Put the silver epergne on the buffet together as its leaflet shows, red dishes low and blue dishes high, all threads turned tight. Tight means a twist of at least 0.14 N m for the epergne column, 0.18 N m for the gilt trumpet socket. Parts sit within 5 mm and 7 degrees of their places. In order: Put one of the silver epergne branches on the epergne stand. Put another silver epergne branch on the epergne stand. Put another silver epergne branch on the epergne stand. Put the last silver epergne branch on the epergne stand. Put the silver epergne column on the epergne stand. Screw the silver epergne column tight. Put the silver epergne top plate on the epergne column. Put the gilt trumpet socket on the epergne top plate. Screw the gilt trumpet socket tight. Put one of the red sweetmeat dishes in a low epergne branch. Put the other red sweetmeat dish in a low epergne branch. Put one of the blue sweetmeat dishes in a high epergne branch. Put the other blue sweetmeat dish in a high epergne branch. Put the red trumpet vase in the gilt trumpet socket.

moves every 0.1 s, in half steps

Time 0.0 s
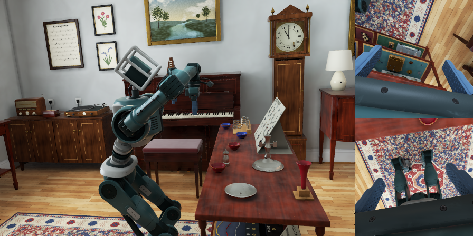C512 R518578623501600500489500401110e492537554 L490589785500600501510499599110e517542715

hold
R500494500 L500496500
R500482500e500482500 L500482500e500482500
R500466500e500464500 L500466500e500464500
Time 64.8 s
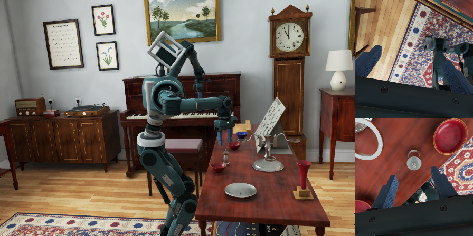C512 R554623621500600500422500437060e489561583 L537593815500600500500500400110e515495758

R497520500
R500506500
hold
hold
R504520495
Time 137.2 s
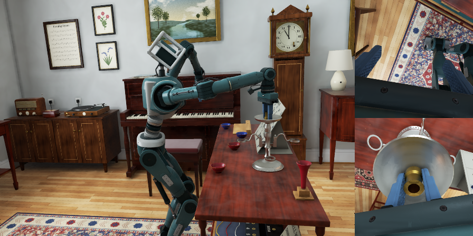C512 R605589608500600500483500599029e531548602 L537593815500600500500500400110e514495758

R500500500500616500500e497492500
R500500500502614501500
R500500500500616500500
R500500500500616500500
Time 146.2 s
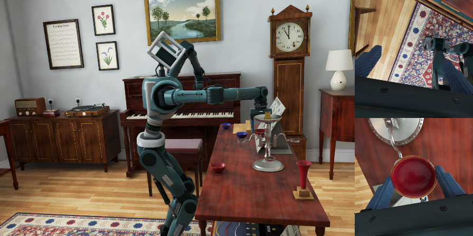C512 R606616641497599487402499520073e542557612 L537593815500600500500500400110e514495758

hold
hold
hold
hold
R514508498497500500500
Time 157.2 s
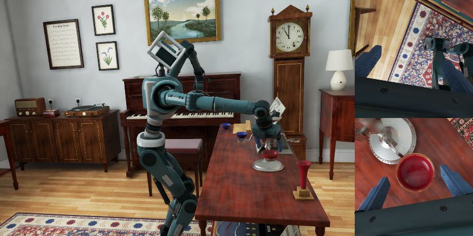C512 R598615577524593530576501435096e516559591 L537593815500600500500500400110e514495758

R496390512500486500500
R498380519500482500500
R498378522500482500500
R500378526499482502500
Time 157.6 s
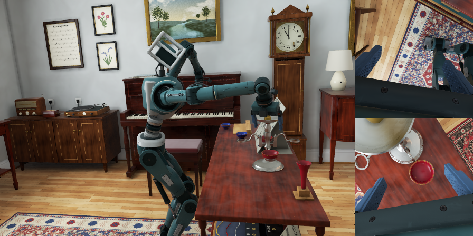C512 R597590581520592532583501445104e517551592 L537593815500600500500500400110e514495758

R501386541497480500500
R501404564498478499500
R500432584500478500500
R502460605499480502500e501480506
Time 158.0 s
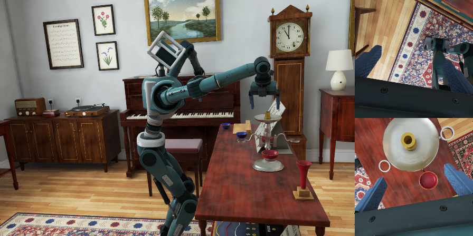C512 R597571595515593534591501458104e520544595 L537593815500600500500500400110e514495758

R502482621499480502500e498486503
R503494626502480501500
R501500625502482501500
R503502626500482500500
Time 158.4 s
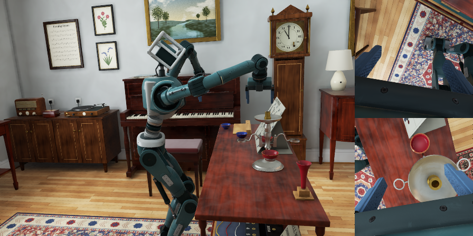C512 R598570622510593535596501471104e522542596 L537593815500600500500500400110e514495758

R503500626500482500500
R502502624500482500500
R503502626500482500500
R503500626502482501500e541482542
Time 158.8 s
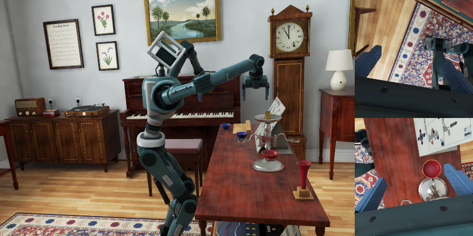C512 R600570649505594535599501484104e529540602 L537593815500600500500500400110e514495758

R503500626503482500500e543478549
R502500624501482498500
R502506624500482500500
R502516624500482500500
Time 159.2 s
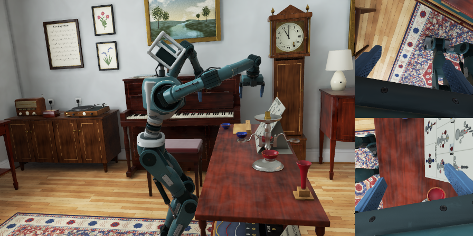C512 R600571676500593536600501498104e538536614 L537593815500600500500500400110e514495758

R503534616500480500500
R502552611500480500500
R502572598501480498500
R502586588501482498500
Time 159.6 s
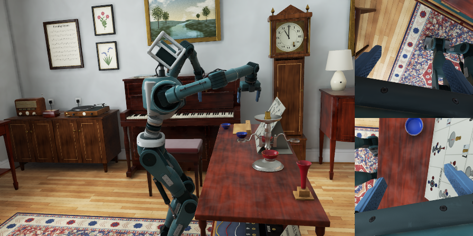C512 R601583698495594535599500513104e548539628 L537593815500600500500500400110e514495758

R501594580500482500500
R501598580498482499500
R501596580500482497500
R501598580501482498500
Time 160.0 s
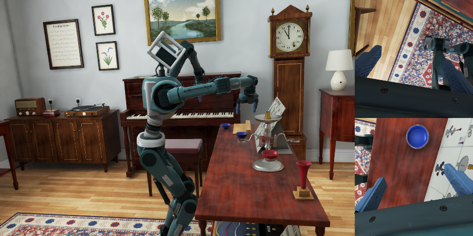C512 R602604716491594533597500526104e555548641 L537593815500600500500500400110e514495758

R503596578500484500500
R501596577500484500500
R499594573501484498500
R499594563500486497500
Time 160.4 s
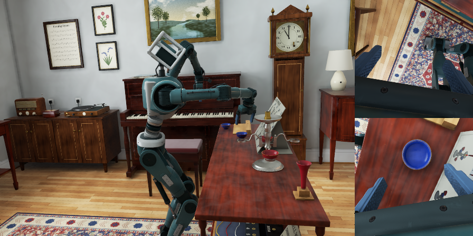C512 R602625732487594532593500538104e559560658 L537593815500600500500500400110e514495758

R500580546500490497500
R499558524
R500534510
R500514503
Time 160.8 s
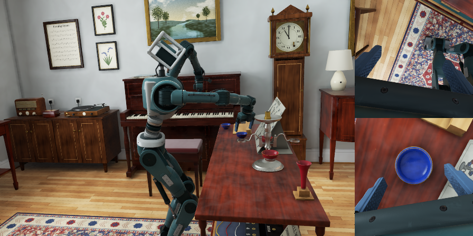C512 R602636737486594531591500541104e558568667 L537593815500600500500500400110e514495758

R500502500500500500500
hold
hold
R496520512
R493538522
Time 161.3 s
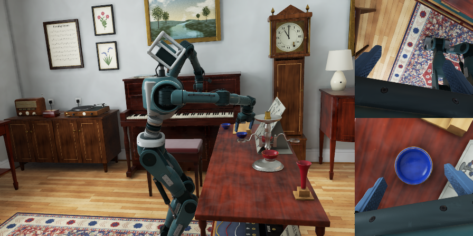C512 R602637737486594531591500541104e558569668 L537593815500600500500500400110e514495758

R490546523
R493536515
R495522509
hold
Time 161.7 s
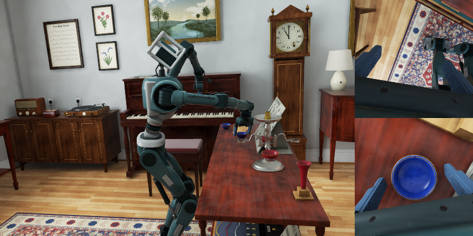C512 R600645741486594531591500541104e557574672 L537593815500600500500500400110e514495758

R500502500
R500500500500500500463
hold
hold
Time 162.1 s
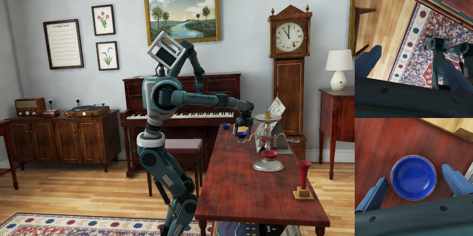C512 R600645741486594531591500541092e557574673 L537593815500600500500500400110e514495758

hold
hold
hold
hold
hold
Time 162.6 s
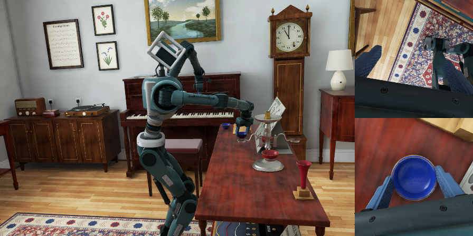C512 R600645741486594531591500541072e557574673 L537593815500600500500500400110e514495758

R498482496500498500500
R496464489500492500500
R490456467500474500500
R483460441500452500500
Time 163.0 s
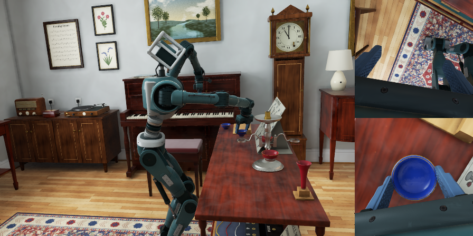C512 R599639738484594530587500548072e558570669 L537593815500600499500499400110e514495758

R474462409500430500500
R468462389500412500500
R465462379500404500500
R466462375500402500500e499464433
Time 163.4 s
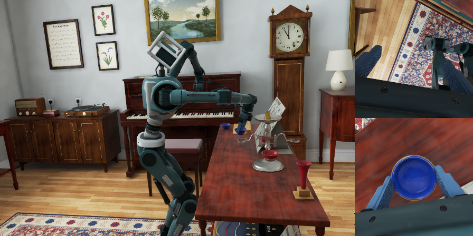C512 R593631716471594516545499589072e559565654 L537593815500600499500499400110e514495758

R467462373499400502500
R469462374499402502500
R470462373499402502500
R472462374500402500500
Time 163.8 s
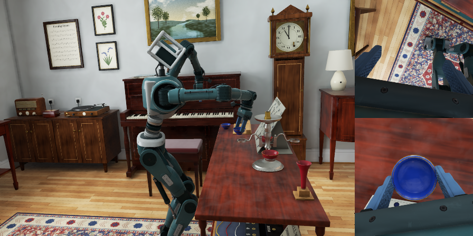C512 R586623690467594492475500597072e556558638 L537593815500600499500499400110e515495758

R474462373500400500500
R476462375498402499500
R476462378497404500500
R476462378499402502500
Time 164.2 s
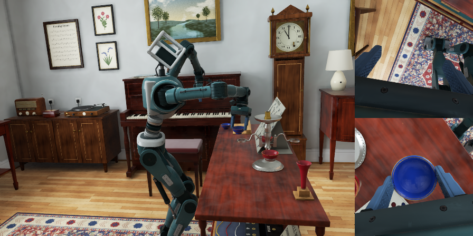C512 R580615664481594472417500556072e547551619 L537593815500600499500499400110e515495758

R479462380499402502500
R479460380500402500500e403484399
R480460383500402500500e388492403
R479462387500402500500
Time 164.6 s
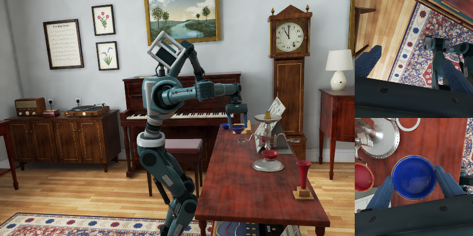C512 R575606638505594467401500487072e526548598 L537593815500600499500499400110e515495758

R480466396500408500500
R483470405497418500500
R495486425497436500500
R506504447499454502500
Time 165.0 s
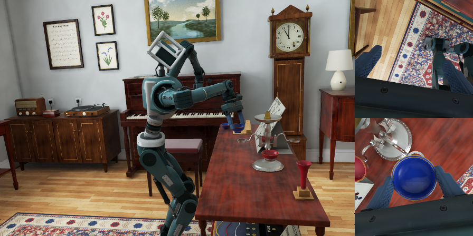C512 R571601618523594475425501434072e501555585 L537593815500600499500499400110e514495758

R517518468499474502500
R521524483500488500500
R515516494
hold
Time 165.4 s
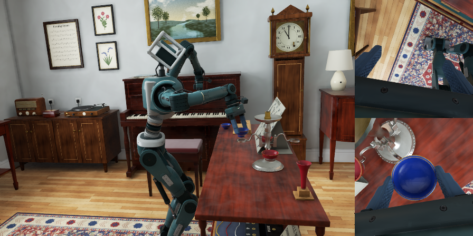C512 R575605614525594478434500425072e498557584 L537593815500600500500500400110e514495758

R499500502
hold
R500502500
R500508500498500496500
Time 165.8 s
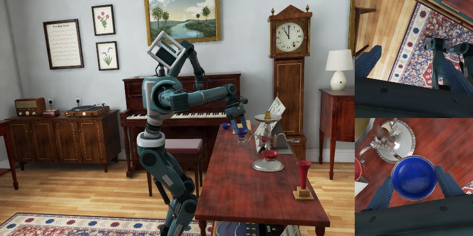C512 R574605614525594478434500425072e498557584 L537593815500600500500500400110e514495758

R500514503498500493500
R499516502498500493500
R500516500498500496500
R500516500500500497500
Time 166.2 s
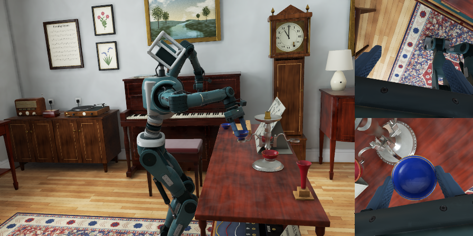C512 R574608614529593476434502425072e497558584 L537593815500600500500500400110e514495758

R500516500
R500516500
R500514500
R501508498
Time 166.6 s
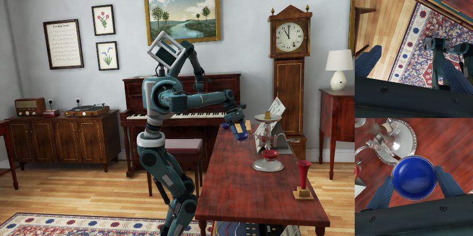C512 R575611614530592476434502425072e497559584 L537593815500600500500500400110e514495758

hold
hold
hold
R502502501500500500517 L518512499500500503494
R499498502 L541528496499502507500
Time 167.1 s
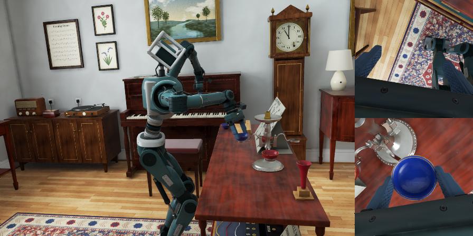C512 R575612614530592476434502425076e497559584 L538594815499600500500500400108e516496758

R496484505 L569546496500504513500
R488468509500502500500 L589560493502506517500
R476462512502514504500 L597566492501506518500
R462462513508528509500 L599568493501504518500
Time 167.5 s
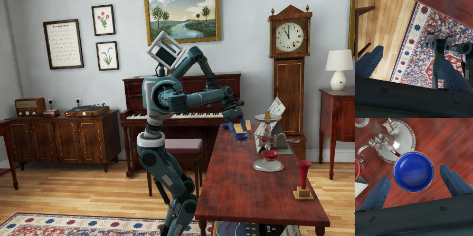C512 R572606616528593475431502428089e497558584 L556605813487599500496500400104e532508759

R445464518516548515500 L598566495499504517500
R430468521522566517500 L599566493501506516500
R423468524526574518500 L598564495502506517500
R423468524529576515500 L595564495502504517500e554616525
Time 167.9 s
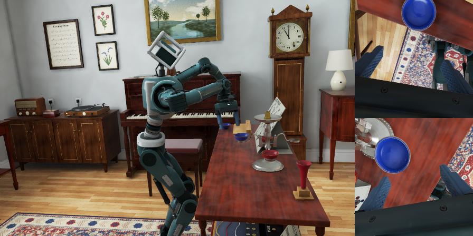C512 R558599620509598482407502464089e496557584 L577620811474597502492499400104e546528764

R433470524528570509500 L580566499502504514500e542620520
R446476521523558506500 L557566499503504510500e528604519
R463484515518540504500 L527554501502502504500e515574509
R477488510510524503500 L509542502e509548502
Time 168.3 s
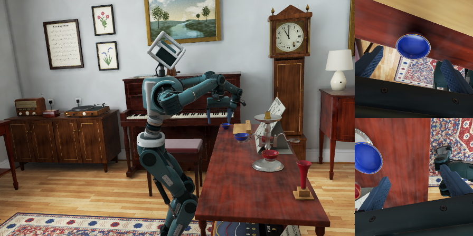C512 R547594625500600498400500506089e489559583 L589633810466594503489500401104e553550768

R489494504504512501500 L502524501
hold
L500498500500500500500
L500498500
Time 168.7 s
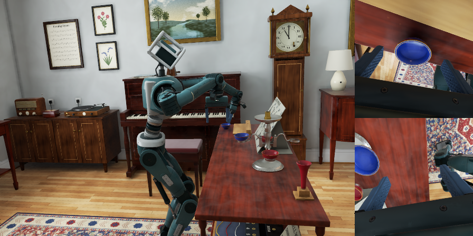C512 R545593625500600500401500511089e488560583 L589636810466594503489500401104e553553768

hold
L497504500
L483518502
L473534502
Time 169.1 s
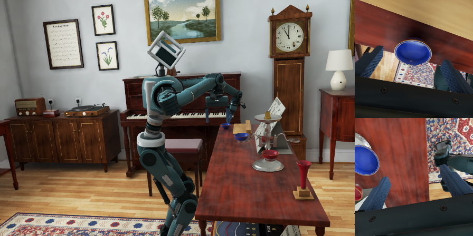C512 R545593625500600500401500511089e488560583 L588638810466594503489500401104e553553767

L473542502
L482538501
L489522501
hold
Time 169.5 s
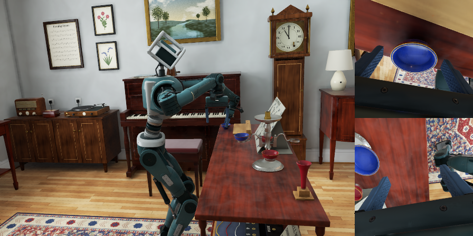C512 R545593625500600500401500511089e488560583 L584645811466594503489500401104e553556766

L500500500
L501500498500500500463
hold
hold
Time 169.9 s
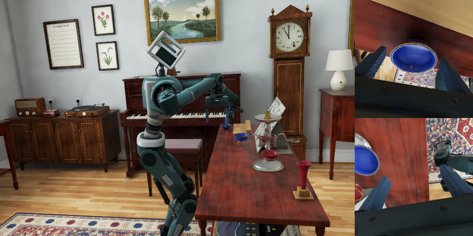C512 R545593625500600500401500511089e488560583 L584645811466594503489500401091e553556766

hold
hold
hold
hold
L500500500500500500492
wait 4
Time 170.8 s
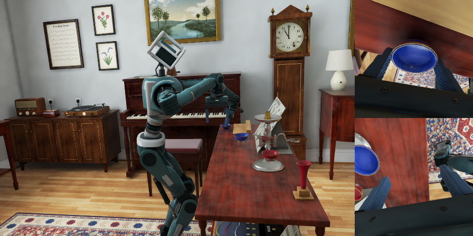C512 R545593625500600500401500511089e488560583 L584645811466594503489500401074e553556766

L497478500500498500500
L489456501500496500500
L468436503500486500500
L444428504500476500500
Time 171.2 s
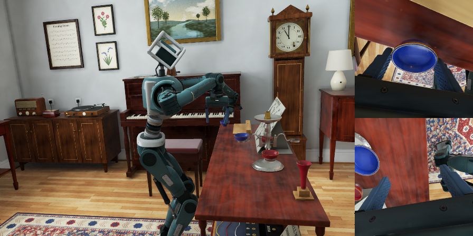C512 R546593625500600500401500511089e488560583 L580637811466594502494500400074e552550764

L425420508500468500500
L417418509499464502500
L413416508500462503500
L413416508500462503500
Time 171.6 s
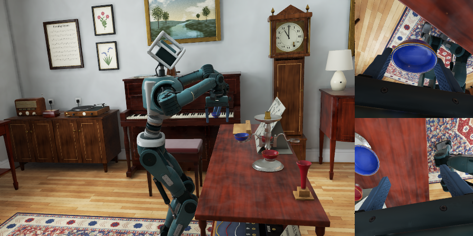C512 R545593625500600500401500511089e488560583 L563620813467594493520500402074e548535759

L413416508499462502500
L411416510499462502500
L411416510500462503500e469442501
L413416511500462503500
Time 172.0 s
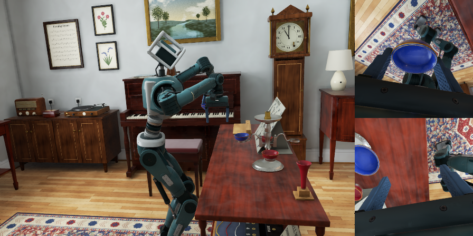C512 R545593625500600500401500511089e488560583 L547604815470594485543500410074e541522758

L413416511499462502500
L416418510499462502500
L419420510499462502500
L427428509500466503500
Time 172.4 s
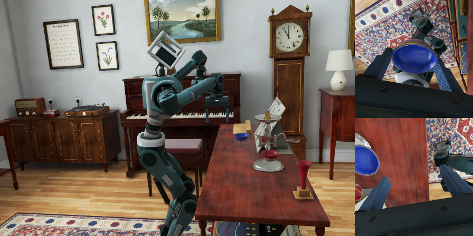C512 R545593625500600500401500511089e488560583 L527584818476594476569499428074e535512759

L447448507500476503500
L466468504499486502500
L483484502
hold
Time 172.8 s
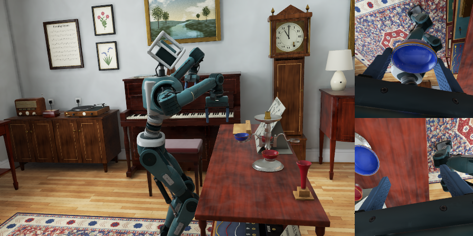C512 R545593625500600500401500511089e488560583 L519576819479594473578499437074e532508761

L502500501502500501500
hold
hold
L500500500 B500500499
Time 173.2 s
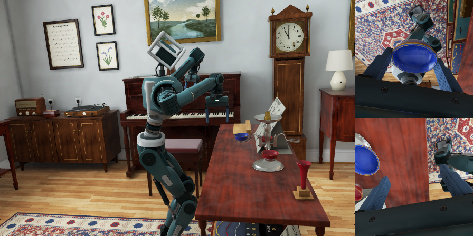C512 R545593625500600500401500511089e488560583 L519576819478594473578500437074e532508761

B500497491
B499491477
B498484460
B498479446
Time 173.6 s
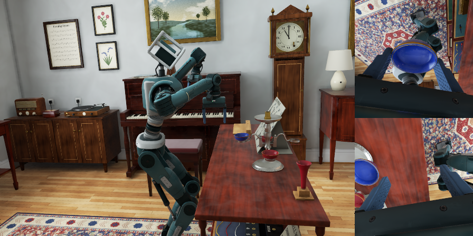C512 R539593617500600500401500517089e479560578 L525576812477594475574500432074e534508753

B497475436
B497473431
B497474432
B497475436
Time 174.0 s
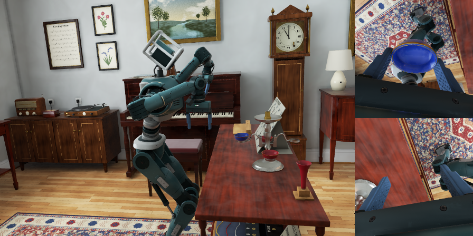C512 R517593593500600500407500536089e450560567 L541576787472594480559500419074e539508728

B497479446
B498484458
L499500502498500499500 B499491474
B500496489
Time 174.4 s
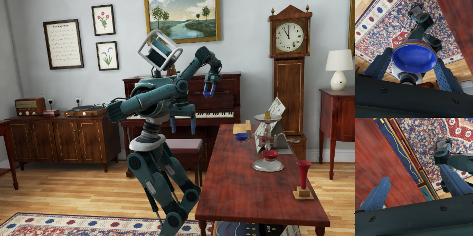C512 R500593580500600500412500548089e430560563 L549576770470594484548500412074e539508711

B502496488
B504490475
B505483457
B506478443
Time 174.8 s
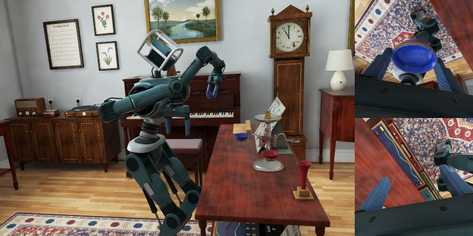C512 R492593574500600500416500554089e421560562 L554576760469594485542499409074e540508702

B507475434
L500500500 B507474431
B507474432
B506476439
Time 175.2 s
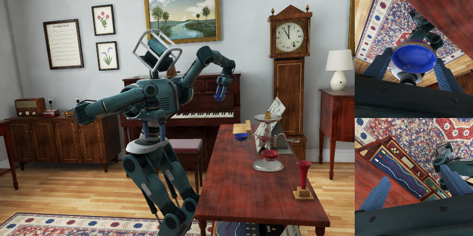C512 R469593561500600500427500568089e394560561 L563576732467594491525500403074e538508675

B506480449
B504486462
B502492477
B501497489
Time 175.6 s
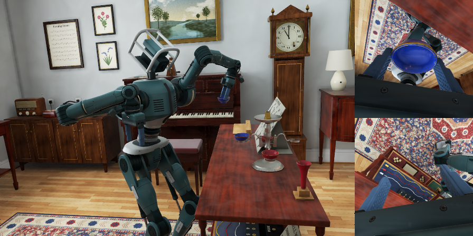C512 R448593553500600500437500578089e377560564 L566576709466594496511500401074e534508659

B504496486
R502500501 B508492471
B512486454
B515482442
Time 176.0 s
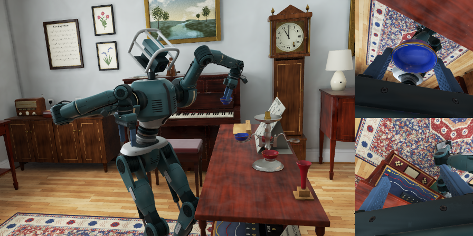C512 R439593550500600500444500583089e369560566 L569576696466594498503499400074e533508649

B517479434
B517478430
B516479433
B515481439
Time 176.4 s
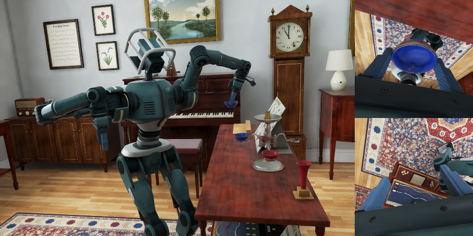C512 R416593545500600500459500591089e348560574 L570576666466594505485500401074e525508623

B512485451
B509490466
B505495481
B503498490
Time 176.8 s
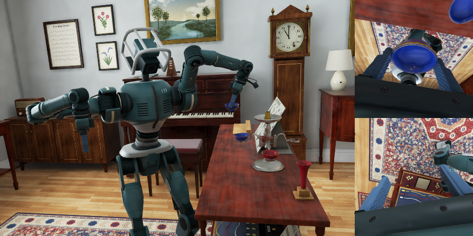C512 R398593544500600500472500596089e337560581 L567576643467594510472500404074e518508609

B505497484
B511494468
B517491451
B521489439
